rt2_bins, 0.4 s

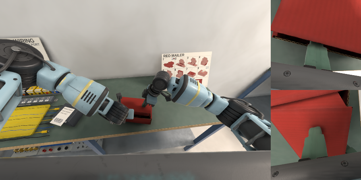R 447 -63 116, 4 31 -95, -99 13 0, 0. L 404 51 85, 48 -6 -87, -10 -99 1, 0. Base. Head -1 45. Camera 103 -2 588, 71 -2 -71, -2 -100 0

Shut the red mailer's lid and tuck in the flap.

0 123 129 107 128 128 128 255 98 166 165 131 148 126 255 128 128 128 128 128
